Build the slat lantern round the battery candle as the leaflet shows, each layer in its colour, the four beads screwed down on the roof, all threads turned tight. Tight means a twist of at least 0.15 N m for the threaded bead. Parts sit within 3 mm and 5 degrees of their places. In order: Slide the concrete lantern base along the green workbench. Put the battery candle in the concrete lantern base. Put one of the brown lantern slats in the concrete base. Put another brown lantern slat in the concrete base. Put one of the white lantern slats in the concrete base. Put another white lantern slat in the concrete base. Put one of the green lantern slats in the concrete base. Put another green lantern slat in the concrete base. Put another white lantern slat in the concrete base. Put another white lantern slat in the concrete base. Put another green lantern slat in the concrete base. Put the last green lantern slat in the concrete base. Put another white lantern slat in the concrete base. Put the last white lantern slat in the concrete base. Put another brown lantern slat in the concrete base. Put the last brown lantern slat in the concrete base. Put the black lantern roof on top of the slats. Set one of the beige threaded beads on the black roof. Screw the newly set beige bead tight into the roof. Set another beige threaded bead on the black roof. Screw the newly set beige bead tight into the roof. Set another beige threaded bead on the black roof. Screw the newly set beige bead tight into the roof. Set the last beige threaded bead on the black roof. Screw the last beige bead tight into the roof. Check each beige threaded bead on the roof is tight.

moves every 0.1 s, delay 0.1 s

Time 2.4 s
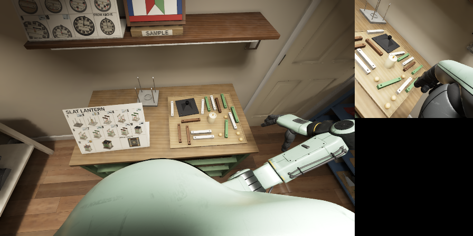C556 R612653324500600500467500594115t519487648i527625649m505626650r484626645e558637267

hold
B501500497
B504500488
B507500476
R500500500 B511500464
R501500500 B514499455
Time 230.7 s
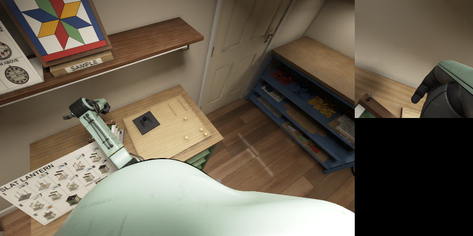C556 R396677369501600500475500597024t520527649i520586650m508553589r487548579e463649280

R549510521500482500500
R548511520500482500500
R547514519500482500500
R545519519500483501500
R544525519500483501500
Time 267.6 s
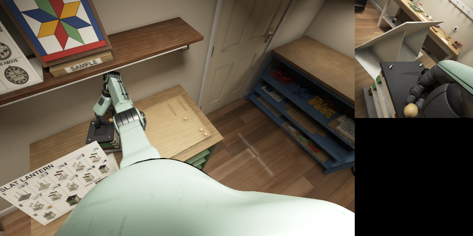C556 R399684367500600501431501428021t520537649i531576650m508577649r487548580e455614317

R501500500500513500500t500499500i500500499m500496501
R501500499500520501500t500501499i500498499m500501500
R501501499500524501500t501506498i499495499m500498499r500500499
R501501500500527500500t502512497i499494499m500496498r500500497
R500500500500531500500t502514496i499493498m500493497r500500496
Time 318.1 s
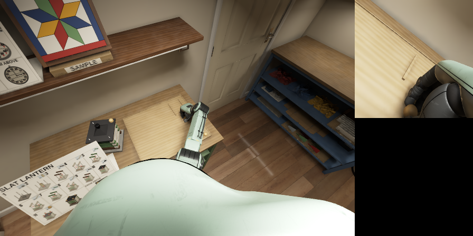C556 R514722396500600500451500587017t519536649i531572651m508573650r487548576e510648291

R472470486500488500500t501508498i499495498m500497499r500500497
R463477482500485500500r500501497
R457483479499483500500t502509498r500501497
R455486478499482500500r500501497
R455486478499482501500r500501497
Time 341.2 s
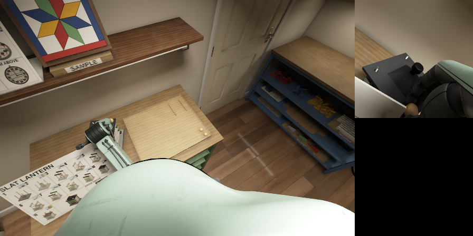C556 R402684339500600500452500587018t519538649i531575651m508574650r487551567e477660258

R500500501500472500500m500502500
R500500500500468500500t500497500i500504500m500504500
R501500501500466500500t500497500i500503500m500504500
R501500501499465500500t500498500i500503500m500502500r500499502
R500499501499465500500i500501500r500499506
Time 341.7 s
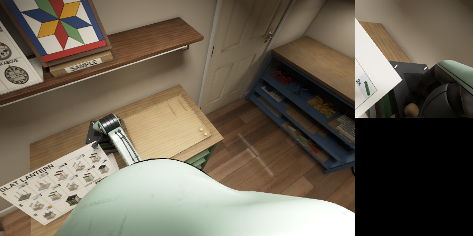C556 R403685339500600501412500548025t519534648i531578650m508578650r487551567e478658265

R499499501499463500500r500497508
R500500501499461500500i500499500r500498507
R500500501499460500500r500499506
R500500501499458500500
R500499501499457500500
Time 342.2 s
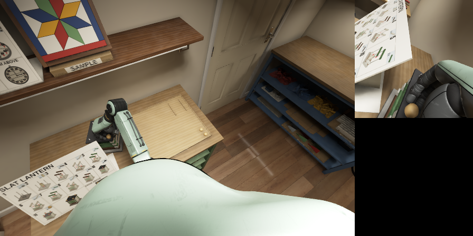C556 R402685339500600501401500484025t519534648i531578650m508578650r487548577e473653278

R499499501499460499500
R499499500499476499500r500500501
R500499500499492500500
R501499499500499500500
hold
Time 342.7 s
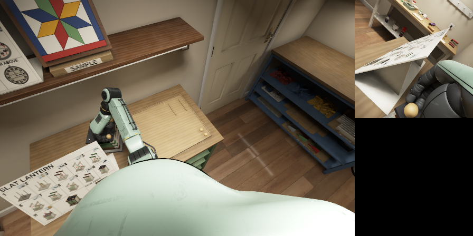C556 R403685340500600500425500434025t519534648i531578650m508578650r487548580e465644291

hold
Ri500497500m501498500
R499501501500502500500t500503501i500493500m501495500
R500500500500504500500m500495500
R501499499500508500500t500504500i499498499m500494499
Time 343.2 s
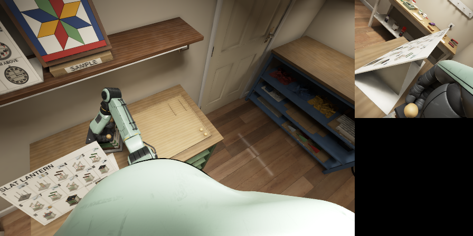C556 R402685340500600500423500436021t519535649i531574651m509575650r487548580e466644291

R501500500500522500500t500506500m500499500
R501500500500537500500t501504499i499495499m500498499
R502500499500542500500t501508498i499492499m499496498r500501497
R501500498500542500500t502512496i499489497m499493497r500500496
R500500499501541500500
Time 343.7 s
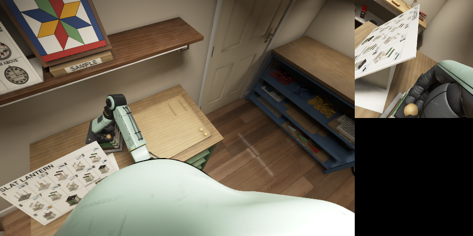C556 R402684340500600499401500488015t519539649i531573651m508574650r487549578e474654276

R500500500501540500500r500500497
R501500499501538500500i498492498r500500497
R501500499501536500500r500500497
R500500499501535500500r500501497
R500500499501534500500r500501497
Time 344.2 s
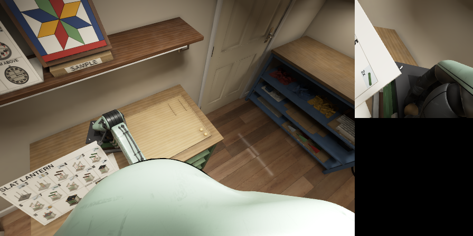C556 R402684339500600499419500558014t519539648i532572651m508572649r487548573e479659262

R501500499501533500500
R501500499500531499500r500501497
R500500500500519499500
hold
Ri498492497r500502499
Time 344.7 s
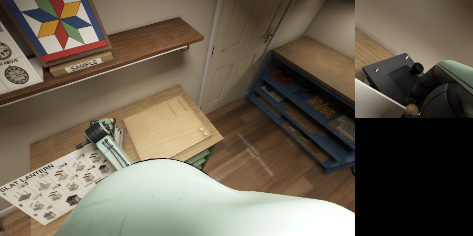C556 R403685339500600500456500590014t519539648i532572651m508572649r487550569e477660258

Rt502509497i498493497m500497498r500502499
Rt501508498i498494498m500497499r500501499
Rt500503500i500498500m500499500r500499500
R501499500500499500500t500500501i500500501m500500501r500498501
R501500500500496500500t500499500i500501500m500501500r500499501
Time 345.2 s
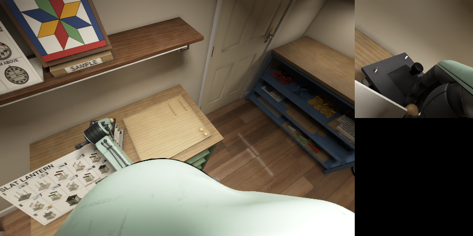C556 R402684339500600500455500589016t519538649i532573651m508573650r487551568e477659258

R501500500500491500500
R500500500500482500500t500499499i500501499m500501499
R500500500500472500500t500497500i500502500m500503500
R501500500500468500500t500496500i500504500m500505500
R500500501500467500500
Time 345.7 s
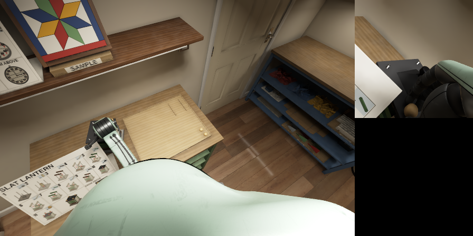C556 R402684339500600501424500565023t519534649i532576651m508576650r487550568e479659261

R500500501499465500500t500499500m500502500r500499502
R500500501499464500500t501501500i499502499r500498506
R500500501499463500500i499501499r500499507
R500499501499461500500r500499507
R500499501499460500500i500499500r500500505
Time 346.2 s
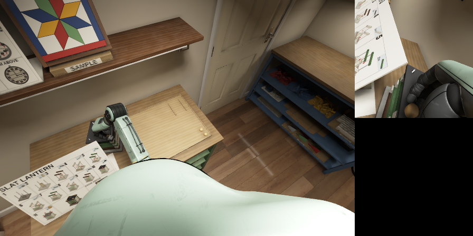C556 R402685339500600501400500499026t519534649i531579650m508578650r487549576e475655275

R500500501499459500500m501500500
R500500501499458500500r500500502
R499499501499460500500
R499499500499475499500
hold
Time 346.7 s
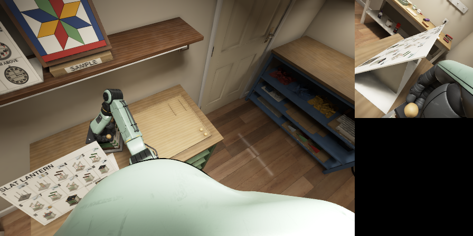C556 R402685340500600500424500435025t519534649i531578650m509578650r487548580e466644291

hold
R501499500500500500500
hold
hold
R499500500500501500500t500501500i500499500m500499500
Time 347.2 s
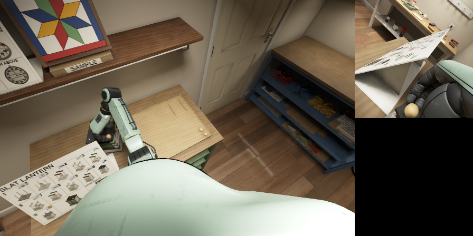C556 R402684340500600500425500434025t519534649i531578650m509578650r487548580e465644291

R500500500500502500500t500505500i500495500m500495500
R501500499500504500500
R501499499500508500500t500504500i500495500m500495500
R500500500500522500500t500501500i500499500m500499500
R501500500500536500500t501505498i499498499m499497498r500500499
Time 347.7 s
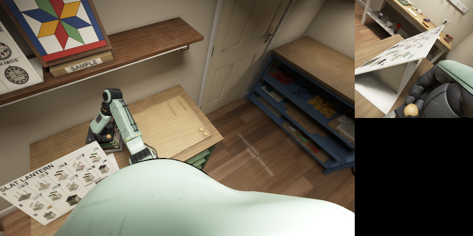C556 R402684340500600500417500444018t519538649i531574650m509575650r487548580e466645290

R501500499500542500500t501510497i499496498m499496498r500500496
R501500499501542500500t501512497i498493498m500495498
R500500499501541500500t501510497m500495498r500500496
R500500499501540501500i499492498r500500497
R500499499501538501500r500500497
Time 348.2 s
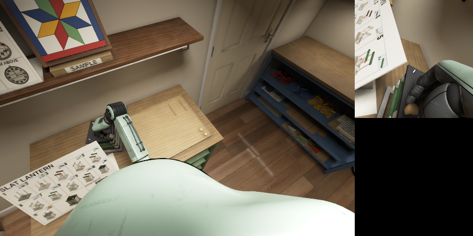C556 R403685339500600500404500527015t519540648i531574650m508574649r487548574e477657269

R500499499501536500500t502510497i499493498r500501497
R500500500501534500500r500501497
R500499500500533500500
R500499499500533499500r500501497
R500500500501531499500
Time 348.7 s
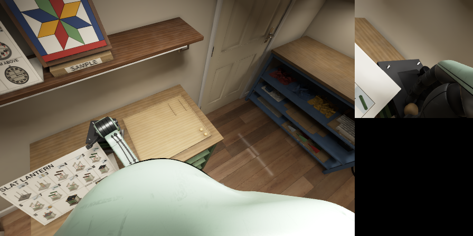C556 R403685339500600500441500581015t520540648i531574650m508573649r487550570e478660259

R500499500501519500500
Rr500502498
Rt501508498i498494498m500497499
R500499500500500500500t501506498i499495498m500498499
Rt501507498
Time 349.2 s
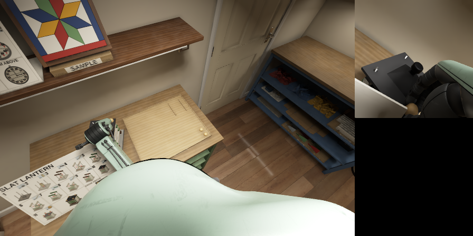C556 R403685339500600500456500590015t520539648i531574650m508573649r487552567e477660258

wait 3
R501498500
hold
hold
Rt500506499i499496499m500498500
R501498500500498500500t500502500i500499500m500499500
R501498500500496500500t500499500i500501500m500500499
R500499500500492500500m500501500
R500499500500482500500t500499500i500501500m500501500
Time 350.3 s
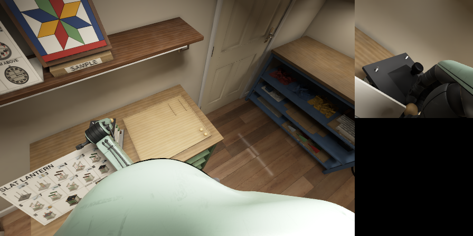C556 R403684339500600500452500588018t520538648i532575650m508574649r487552567e478660258

R500500500500472500500i500501500m500502500
R501500500500467500500t500498500i500502500m500502500
R501500500499466500500
R500500501499466500500
R500500501499465500500t500500499
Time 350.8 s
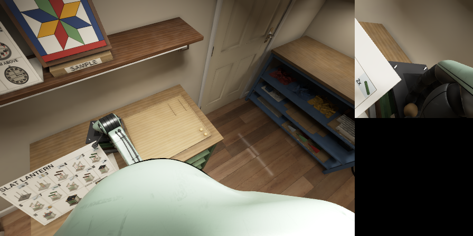C556 R403684339500600501412500548022t520536648i532577650m508577650r487552567e478658265

R500500501499463500500t500499500m500501500r500498504
R500500501499461500500r500498506
R500500501499459500500r500498506
R500500501499458500500i499501500r500499506
R500500501499458499500m500501500r500499505
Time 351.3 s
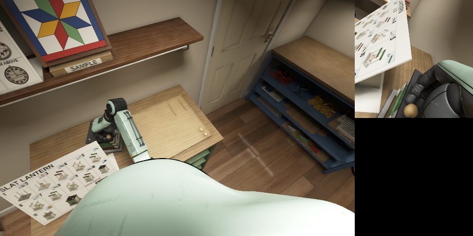C556 R403684340500600501403500475024t519535648i532577650m508577650r487550573e471650283

R499500500499461499500r500499504
R499499499499476500500r500499503
R500499500499492500500
hold
hold
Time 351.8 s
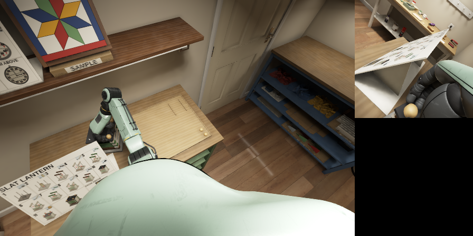C556 R403684340499600500425500434025t519535648i531578650m508578650r487548579e465644291

hold
hold
R499501500
R500502500
R500501500
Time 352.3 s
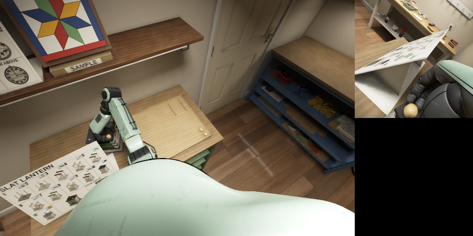C556 R402684340500600500425500434025t519535648i531578650m508578650r487548579e465644291

hold
hold
Rt500503500i500496500m500497500
R500500500501501500500t500504500i500495500m500496500
R501500499501504500500i500495500m500495500
R501500499500509500500t500503500i500499500m500495500
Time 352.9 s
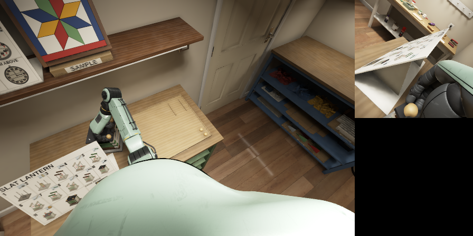C556 R402685340500600500424500436019t519537648i531575650m508575650r487548579e466644290

R501500500500522500500t500501500i500498500m500499500
R501500500500536500500t501506499i499496499m500498499r500500499
R501500499500542500500t501510497i499493498m500497498r500500496
R500500499500543500500t501511496i499493497m500495497
R500500499501541500500t502511497i499491498m500493498r500500496
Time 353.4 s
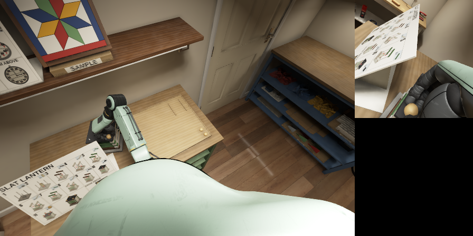C556 R403685340501600500401501488015t519540648i531574650m508574650r487548577e474654276

R500499499501539500500m500494498r500500497
R500499499501538501500i498492498r500500497
R500500499501536501500t502512497r500501497
R500500499501535500500
R500500499501534499500r500501497
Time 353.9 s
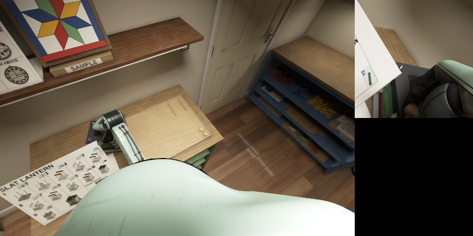C556 R403685339500600500415500553015t519539648i531573650m508573650r487549572e478659263

R500500499500533499500
R500500499500531500500
R500499499501519500500t503512497r500502498
hold
hold
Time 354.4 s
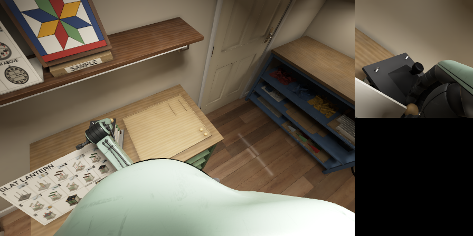C556 R403685339499600500456499590015t519539648i531573650m508573650r487550568e477660258

hold
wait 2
R501498499
hold
R500499499
hold
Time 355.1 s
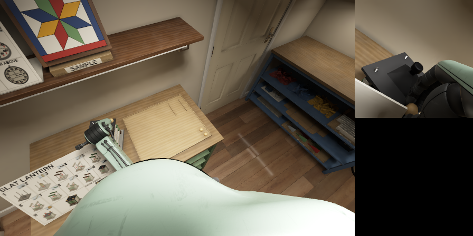C556 R403685339500600500456500590015t519540648i531574650m508573650r487551567e477660258

hold
Rt501505499i499496499m500497499
R500499499500499500500t500499500i500499500m500499500
R500499499500496500500i500501500m500501500
R500499500500491500500
R500499500500481500500t500499500i500501500m500501500
R500499500500472500500i500501500m500501500
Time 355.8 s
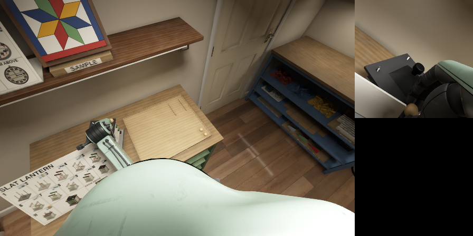C556 R402684339500600501450499586018t519538649i531575651m508575650r487551567e478660258

R501500500499468500500t500496500i500504500m500504500
R501500500499467500500m500504499
R500500501500466500500t500498500
R500500502500465500500m500500499r500498504
R501500501499463500500i500500499m500499500r500497507
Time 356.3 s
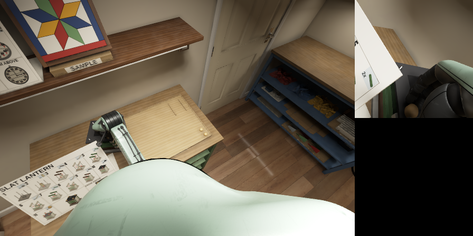C556 R402684339500600501409500542026t519534649i531579651m508579650r487551567e478658265

R501500501499461500500i500499499r500498509
R500500502499460500500r500499507
R500500501499458500500r500500505
R500500501499457499500
R500500501499460499500
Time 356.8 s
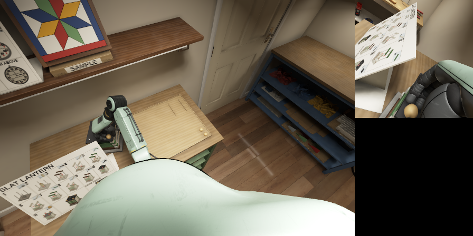C556 R402684339499600501405500467025t519534649i531578650m508578650r487548578e471651282

R499499500499476499500
hold
R501499500500499500500
hold
hold
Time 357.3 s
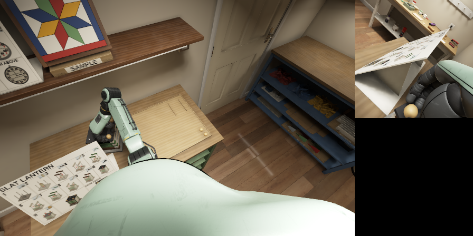C556 R402684340500600500425500434025t519534649i531578650m508578650r487548579e465644291

hold
hold
R500501500
R500501500
hold
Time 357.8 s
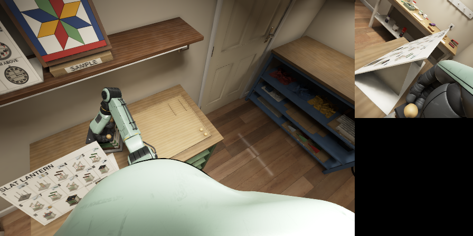C556 R403684340500600500425500434025t519534649i531578650m508578650r487548579e465644291

hold
R500500500500501500500t500503500i499497500m500497500
R500500500500502500500t500505500i499495500m500496500
R500500500500504500500t500505500i500495500m500496500
R500500499500508500500t500504500i500495500m500495500
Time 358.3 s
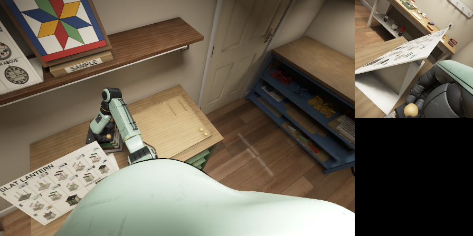C556 R402684340500600500422500437019t519538649i531575650m508575650r487548579e466644291

R501500499500522500500t500503499i500499499m500499499
R501501499500536500500t501508498i499498499m500498499r500500498
R501500499500542500500t502512496i499495498m500497498r500500496
R500500499501543500500m500495498
R499500499501541500500t502511497i499493498m500494498r500500497
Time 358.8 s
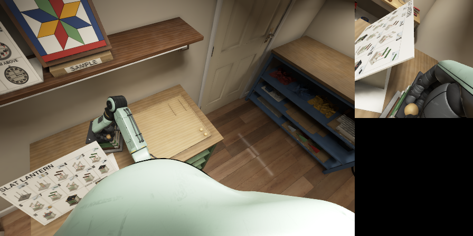C556 R402685340501600500400501496015t519540648i531574650m508574649r487549576e474654276

R499500499501539500500r500500497
R500500499501538500500r500500497
R500500499501537500500t503512497r500501497
R500500499501535500500r500501497
R500500499501533500500
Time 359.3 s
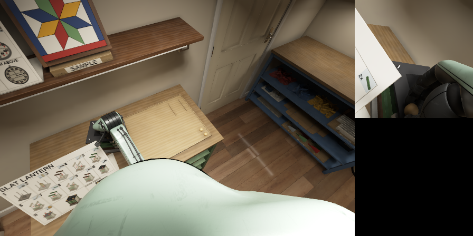C556 R403685339500600500423500564015t519540648i531574650m508574649r487549571e479659261

R500500499500533500500r500501497
R500500499500531500500
R500499499501519499500
R500499500501506499500r500501499
hold
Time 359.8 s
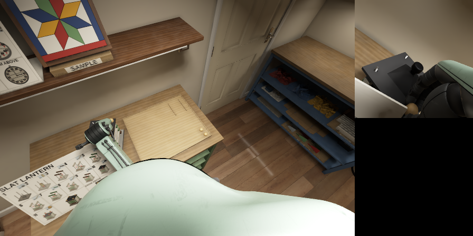C556 R403685339500600500456500590015t519540648i531574650m508574649r487551568e477660258

hold
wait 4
Rt501506498i499497499m500497499
R500499501500498500500t499500500i500499500m500499500
R500499501500496500500t500499500i500501500m500501500
R500499501500492500500
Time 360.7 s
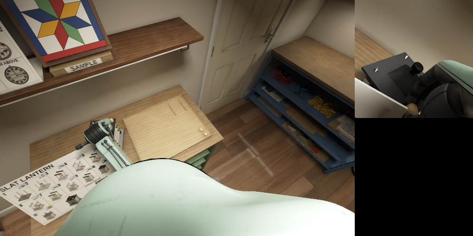C556 R403685339500600500455500589016t519539649i531574650m508574650r487551568e477660258

R500499501500482500500t500500499i500501500m500502500
R500500501500472500500i500502500m500502500
R501500501499467500500t500498500i500503500m500503500
R501500501499466500500i500502500m500502500
R500500501500466500500
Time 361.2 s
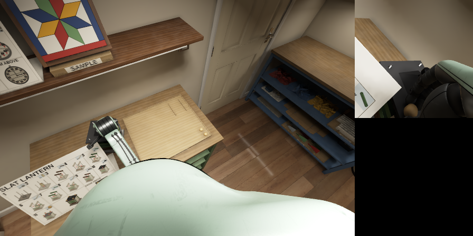C556 R402684339501600500424500565022t520536648i531577650m508577650r487551568e478659262

R500500500500465501500t500499500r500498504
R500500500499463500500r500497507
R501500501499461500500t500499500r500497508
R500500501499459500500r500499507
R500500501499458500500
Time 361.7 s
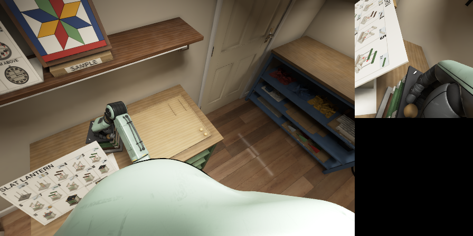C556 R403684340500600501400500500024t520535649i531578650m508578650r487548574e475655275

R500499501499457499500r500501503
R500499500499460499500
R499499499499475500500i499500500
hold
hold
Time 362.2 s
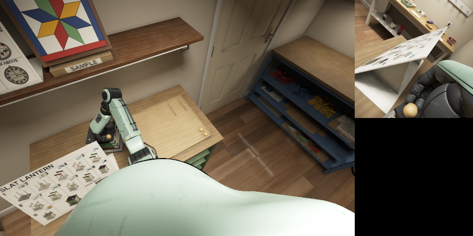C556 R402684340500600501425500434024t520534649i531578650m508578650r487549580e465644291

hold
R501500500t500501500i500499500m500498500
R500501500500501499500t500505500i500495500m500495500
R500500500500504500500
R500500500500509500500t500504500i500495500m500501500
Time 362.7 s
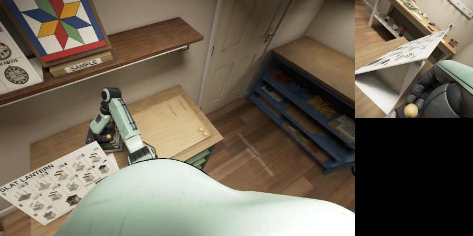C556 R402684340500600500424500435019t520537649i530575650m509575650r487549580e466644290

R501500500500522500500t500502499i500499499m500498499
R501500499500536500500t501506498i500497499m499495498r500500498
R501500499500542500500t501510497i499495498m499494498r500500496
R500500499500543500500t501511497i499494498m500494498
R500500499501541501500i499494498r500500497
